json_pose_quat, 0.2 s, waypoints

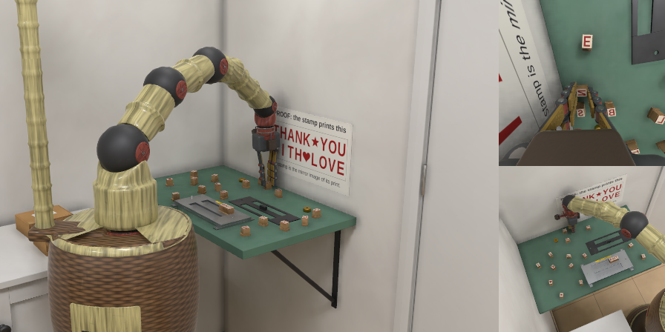R 761 -332 33, 4 -5 -100, -55 83 -6, 21. Camera -1448 -416 723, 96 7 -28, 7 -100 1
{"arm": {"position": [0.761, -0.332, 0.033], "rotation": [0.012, -0.288, 0.957, -0.029], "gripper": 0.021}}

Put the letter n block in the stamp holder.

{"arm": {"position": [0.762, -0.333, 0.046], "gripper": 0.010}}
